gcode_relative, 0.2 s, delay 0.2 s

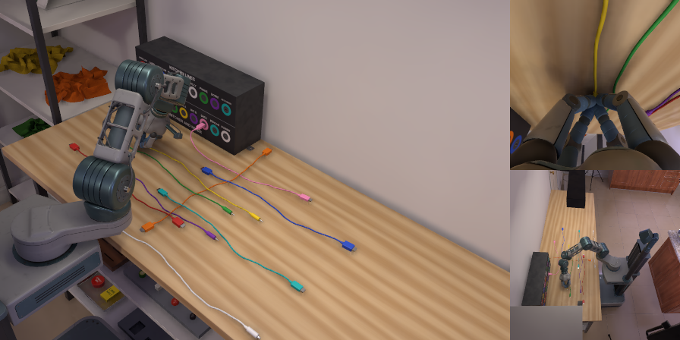R 559 215 27, -9 47 -88, -81 47 34, 0, tips 0 -10 160, 14 0 159, 0 7 158, -11 0 158. Base. Camera -324 -940 1026, 63 48 -62, 64 -77 5

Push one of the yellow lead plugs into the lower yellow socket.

G91 G1 X0.3 Y-0.3 Z9.7
